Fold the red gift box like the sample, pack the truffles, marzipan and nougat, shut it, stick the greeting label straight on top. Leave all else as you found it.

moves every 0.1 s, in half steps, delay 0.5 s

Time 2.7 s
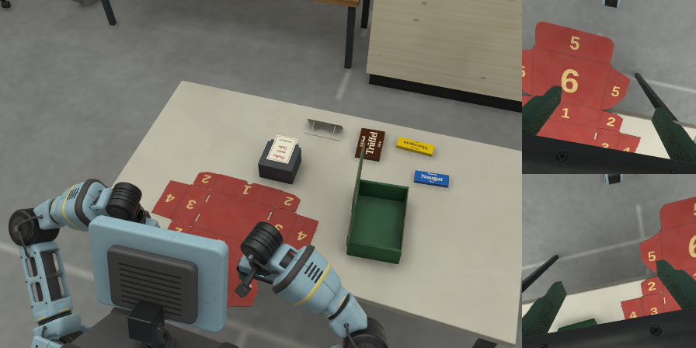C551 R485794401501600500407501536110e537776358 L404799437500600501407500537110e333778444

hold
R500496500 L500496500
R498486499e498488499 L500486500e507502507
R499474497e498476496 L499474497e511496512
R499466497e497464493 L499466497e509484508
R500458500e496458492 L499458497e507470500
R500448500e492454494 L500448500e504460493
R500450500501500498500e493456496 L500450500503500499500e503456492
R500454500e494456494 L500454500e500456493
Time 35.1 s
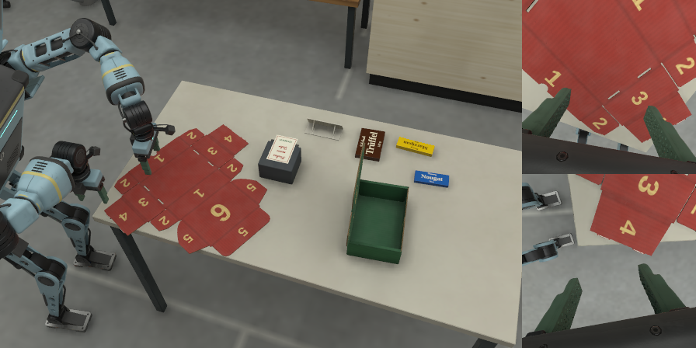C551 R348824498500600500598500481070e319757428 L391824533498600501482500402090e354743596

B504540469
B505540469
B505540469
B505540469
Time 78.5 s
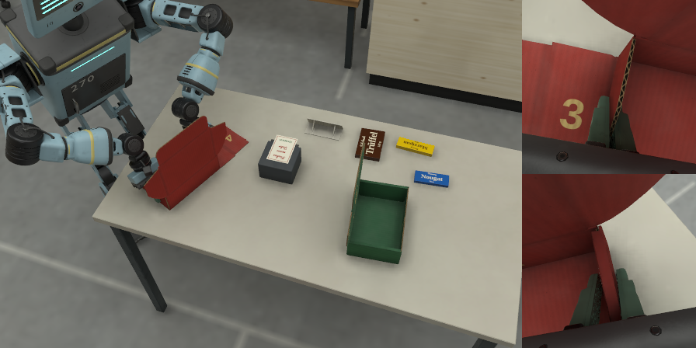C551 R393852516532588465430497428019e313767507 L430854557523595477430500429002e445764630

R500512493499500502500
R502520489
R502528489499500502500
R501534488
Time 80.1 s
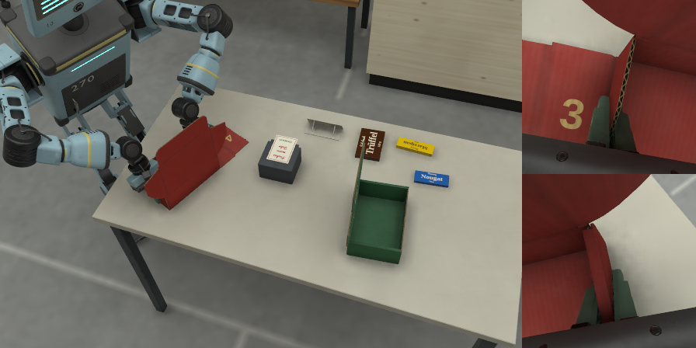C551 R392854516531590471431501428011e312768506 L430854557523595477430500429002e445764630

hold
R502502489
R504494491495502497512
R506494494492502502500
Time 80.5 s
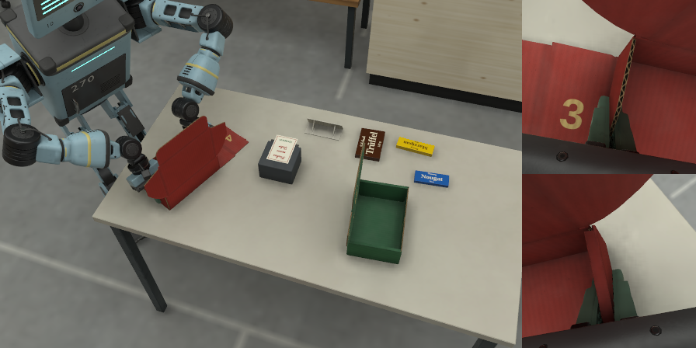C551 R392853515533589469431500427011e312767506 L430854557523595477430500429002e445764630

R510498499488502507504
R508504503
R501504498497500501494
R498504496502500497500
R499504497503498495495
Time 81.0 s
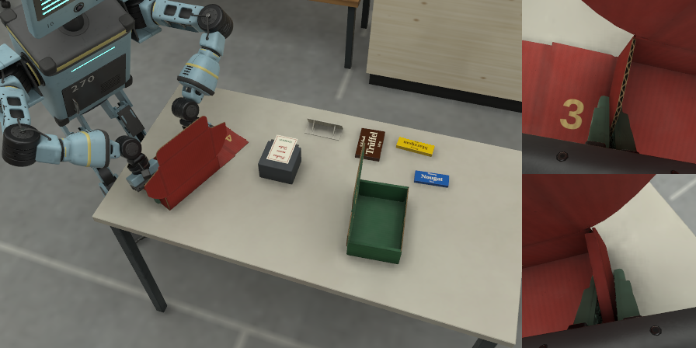C551 R393852514533589468431499428022e311767506 L430854557523595477430500429003e445764630

R498504496503500495500
R498506496505500496500
hold
R499504494501502498500
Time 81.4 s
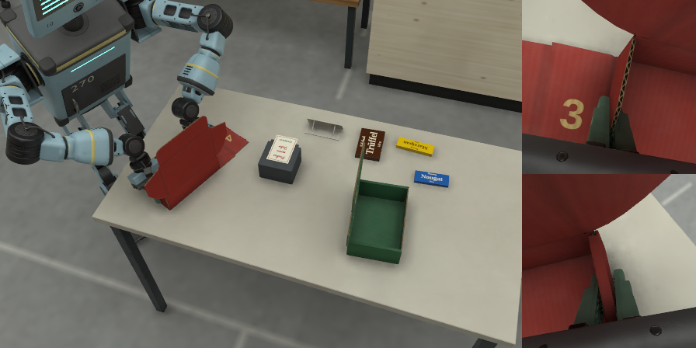C551 R393852514531588465431495428013e314767507 L430854557523595477430500429003e445764630

hold
hold
R497512493
R497518493
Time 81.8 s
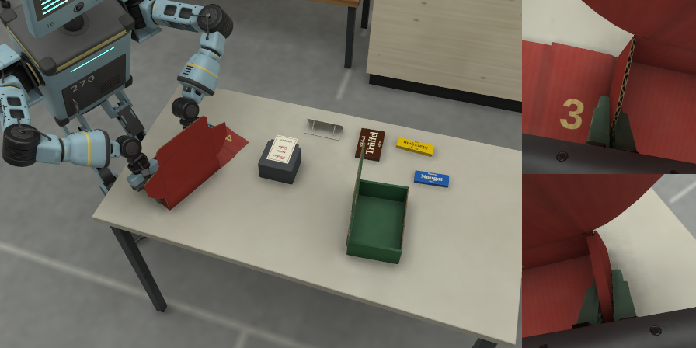C551 R393852514534588468431500427010e311767506 L430854557523595477430500429003e445764630

R497526493
R497534493499502502496e508514503
R497542493499502502509e508518503
R497548493e506526502
R498546492
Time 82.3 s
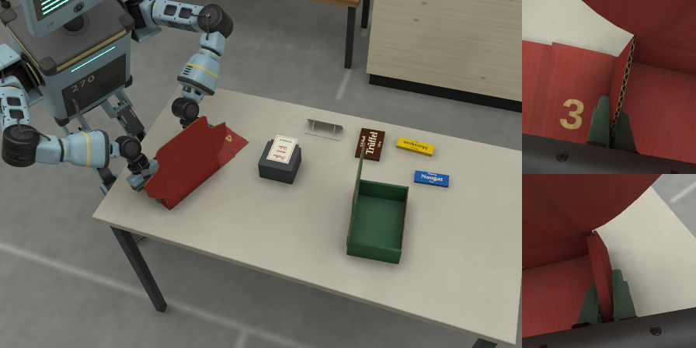C551 R393852514535588468431501427010e311768506 L430854557523595477430500429003e445764630

R499540490
R501524488
R502508489
R502502489
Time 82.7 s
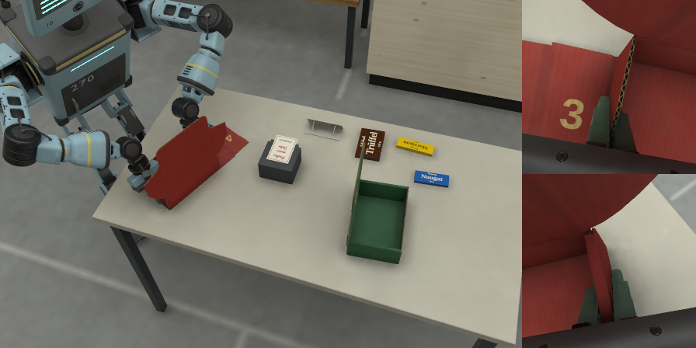C551 R393854515533589469431500428010e312768506 L430854557523595477430500429003e445764630

R502502489
R501504491
hold
hold
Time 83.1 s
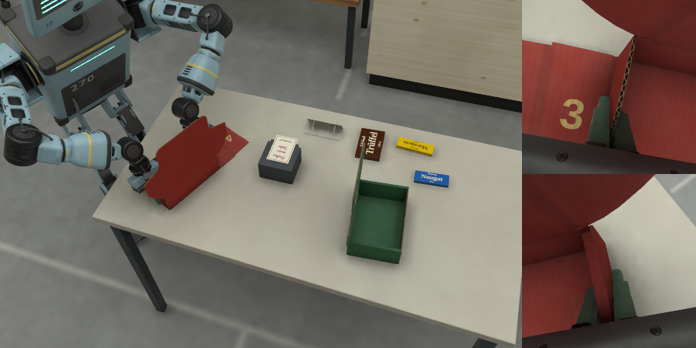C551 R392854515530591471431500428010e312768506 L430854557523595477430500429003e445764630

L501502498500500500500
hold
hold
hold
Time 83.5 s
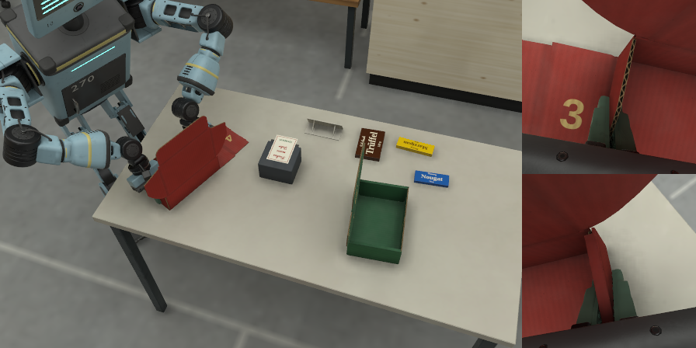C551 R393853515533589469431500428011e312768506 L430854557523595477430500429003e445764630

R500508493497500498490 L500502500500500500520
hold
hold
hold
L501502498
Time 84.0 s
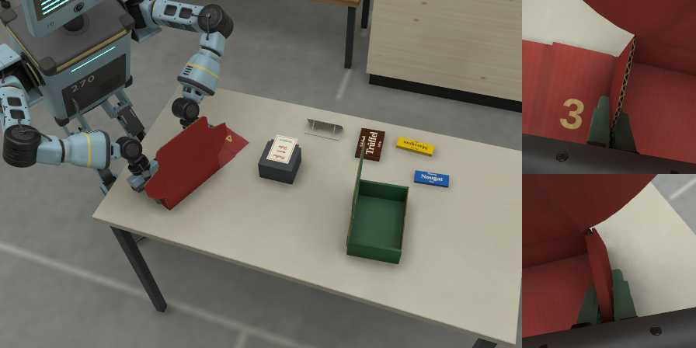C551 R393853515533589469431500428010e311768506 L430854557523595477430500429002e445764630

L500494500502500501500
L500484500
L500452500500500500500
L501416498498498499478
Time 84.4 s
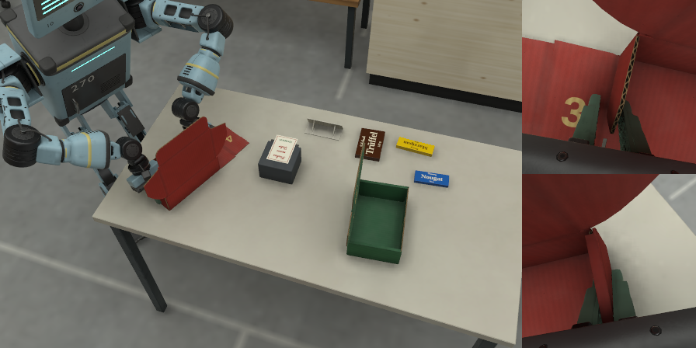C551 R393853514532589469431500428009e311768506 L430854557523595477430500429022e445764630

Re497506498 L493406507499498502500e501442527
L478420522500500507500
L453448548505502518500
L429478575509502530500
L415498588512502537500e518504555
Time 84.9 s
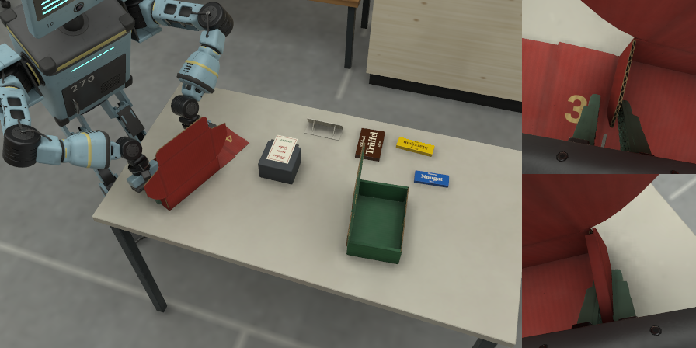C551 R393853514532589469431500428009e311768506 L430849557523595478430500429022e445761632

L415504588513502535500e516506552
L432504570510502528500
L452504547507502522500
L473504526506502513500
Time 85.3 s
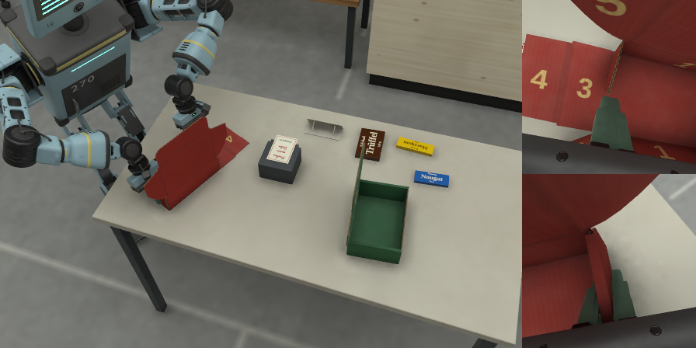C551 R393853514533589469431500428009e311768506 L422831565514597479430495429000e448752643

hold
hold
L501500498
hold
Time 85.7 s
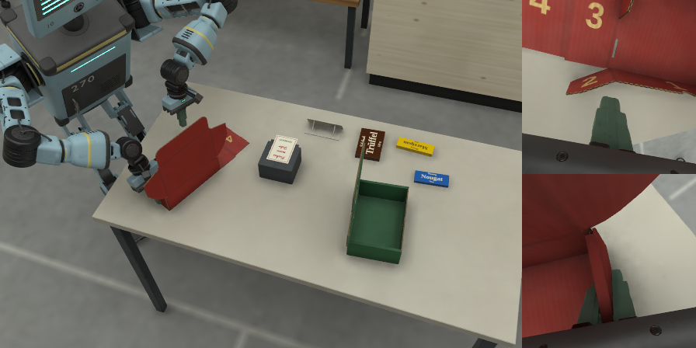C551 R393853514532589469431500428009e311768506 L407832582492599486431484429000e451753652

hold
hold
L498500499
hold
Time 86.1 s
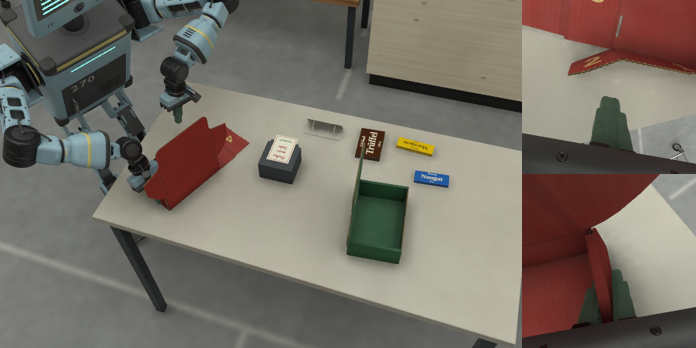C551 R393853514532589469431500428009e311768506 L404832584488598488431483429000e451754653

hold
L503534499
L507566500
L507578500e504536486
L509570501500502500500e503532488
L522550507e506524509
L540530512e506516523
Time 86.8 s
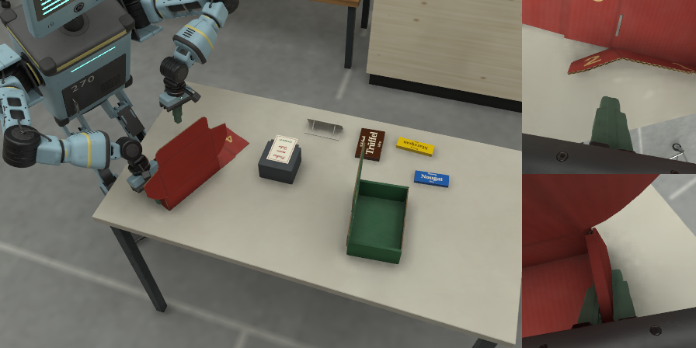C551 R393853514532589469431500428009e311768506 L404832584488598487431483429000e451755652

L557514504
L563508496
L562498479
L553500468
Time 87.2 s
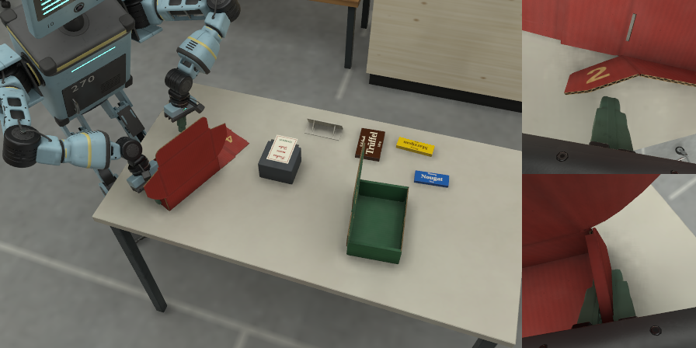C551 R393853514532589469431500428009e311768506 L406846584488599488431483430000e452761650

L540502454
L528502447
L512502438
L498500431e486500442
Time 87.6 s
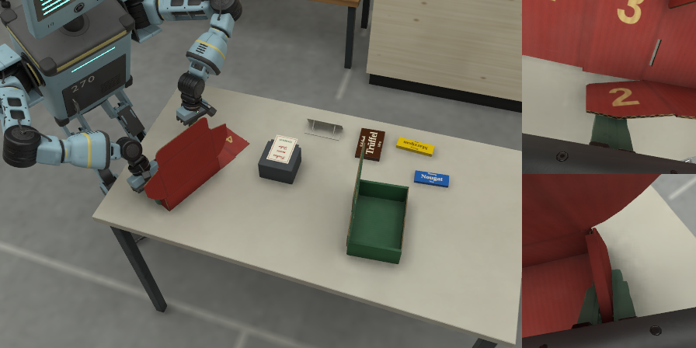C551 R393853514532589469431500428009e311768506 L418850584488598488431483430000e453764655

L482500437e482498440
L471500447
L460500459
L452500471
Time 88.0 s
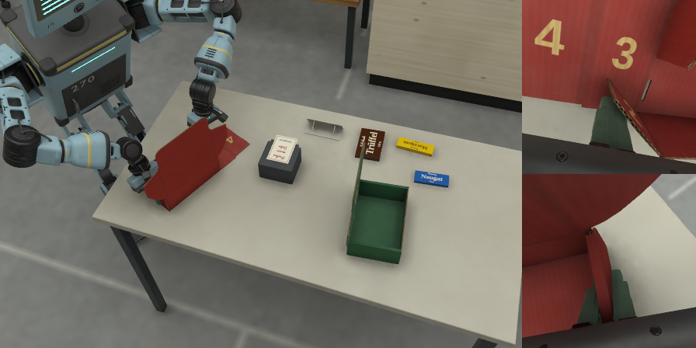C551 R393853514532589469430500428009e311768506 L425851576488599488431483430000e452766651

L448500485
L451502494
L463500502
L474500507
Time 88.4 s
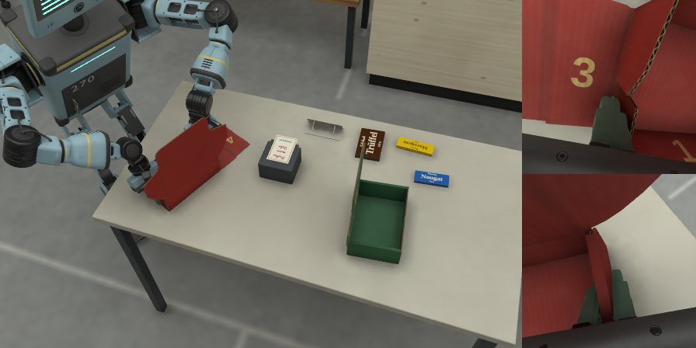C551 R393853514532589469430500428009e311768506 L421850562488599488431483430000e448766636

L488500504
hold
hold
hold
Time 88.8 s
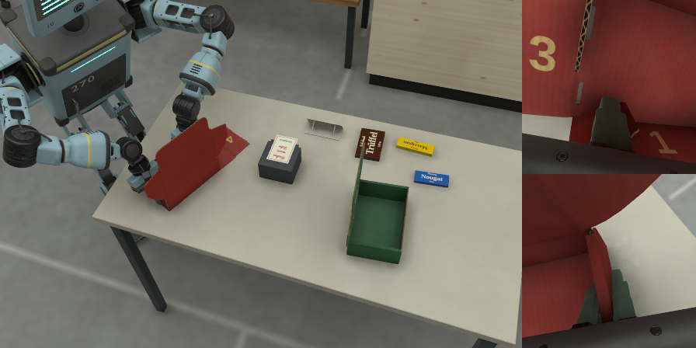C551 R393853514532589469431500428009e311768506 L410850559488599488431483430000e446766631

L513490499
L528476497
L548452501
L561434509e513464542
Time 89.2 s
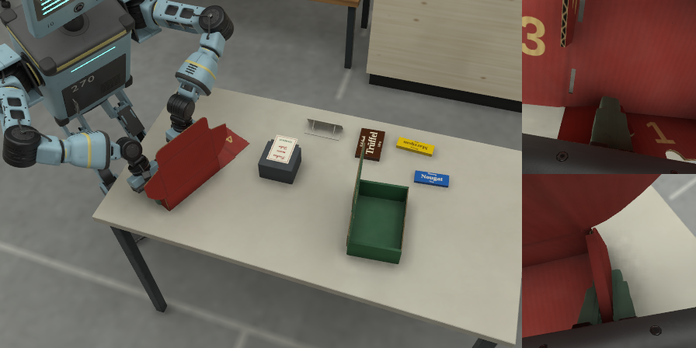C551 R393853514532589469431500428009e311768506 L408850560488598488431483430000e446766631

L563428520497500501500
L562434534493500500500
R501506498499500494500 L568452545482496502500
R499506497501500491500 L580468549469494506500
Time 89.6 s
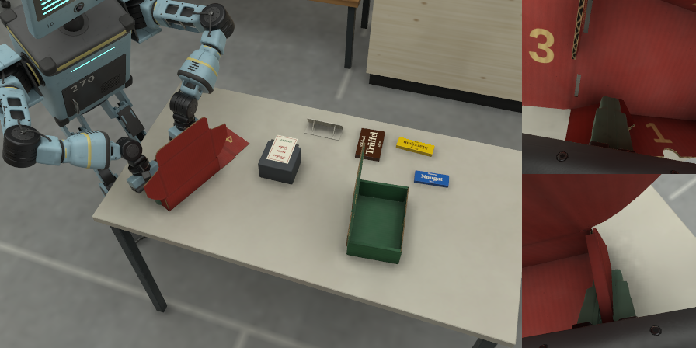C551 R393853514532589469431500428009e311768506 L414845560488599488431483430000e447763634

R499506497502500489500 L589494554462494511500
R499506497505500489500 L589514557460494514500
R499506497505500489500 L587528558462492518500
R499506497503500488500 L584536558465492520500
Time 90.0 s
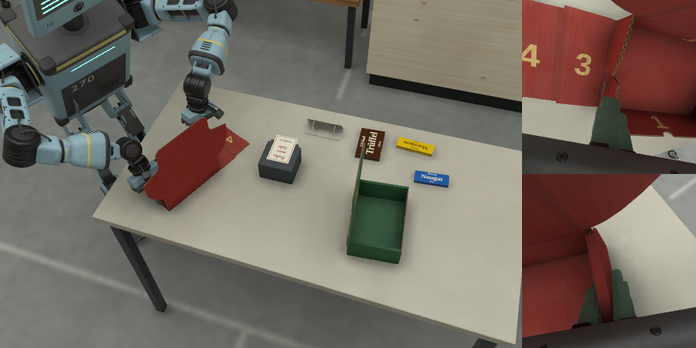C551 R393853514533589469431501428009e311768506 L428831567487597481432477431000e451758651

L577544554471494519500
R501508498499500494500 L564552545476496515500
L535562523483498508500e494530516
L507564500491500503500
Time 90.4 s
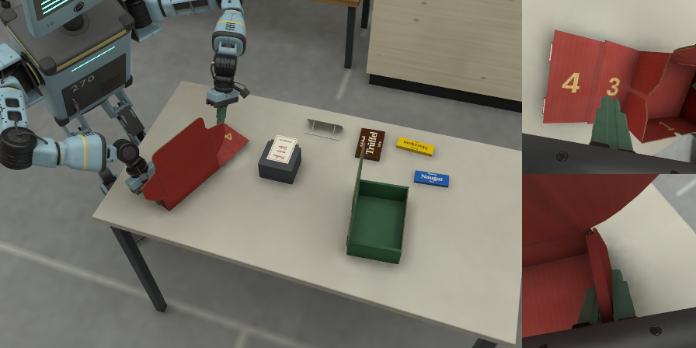C551 R392853514537589474431507428009e308769504 L447832579479586453439451438000e453769680

L484550480
L473534472
L476516475
L482508483
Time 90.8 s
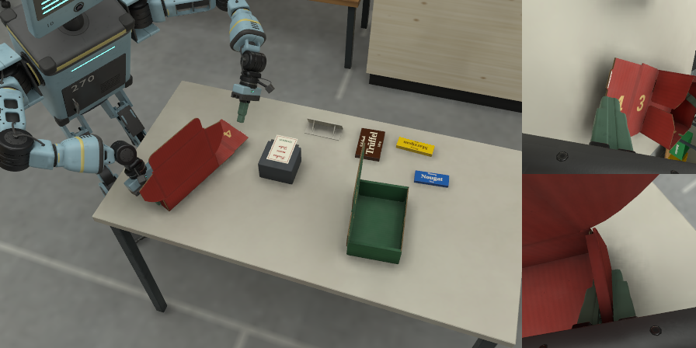C551 R392853514538589475431510428009e306769504 L460842588473574439447435445000e451777691

L491502492
hold
L499500497
hold
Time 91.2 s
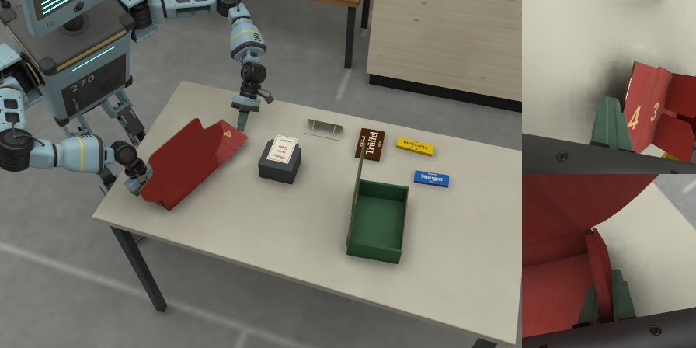C551 R392853514538589475431510428009e306769504 L457851584471572437447433447000e452781688

L498498496
R501506498494500498500 L494488494
R502506501493500500500 L491474489500500500510
R502506501492500502500 L487460484498498499500
R503506502490500501500 L484452477497496498528
R503506502492500502500 L480454472495494497500
